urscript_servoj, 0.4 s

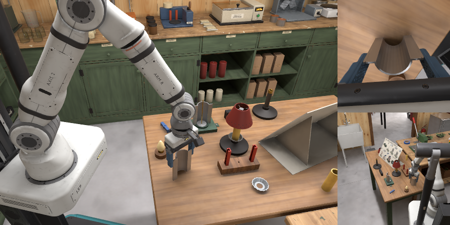R joints -19 27 122 1 32 57, 476 143 90, 0 0 -100, -63 -78 0, 86. Torso joints 560. Base. Camera 571 -443 735, -18 78 -60, 98 22 -1
servoj([-0.3296, 0.4699, 2.1232, 0.0091, 0.5513, 0.9973])
rq_move(56)
set_torso([0.560])
set_base([0.000, 0.000, 0.0000])

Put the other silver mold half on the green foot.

servoj([-0.3591, 0.4107, 2.1378, 0.0009, 0.5357, 0.9097])
rq_move(78)
set_base([0.000, 0.000, 0.0005])
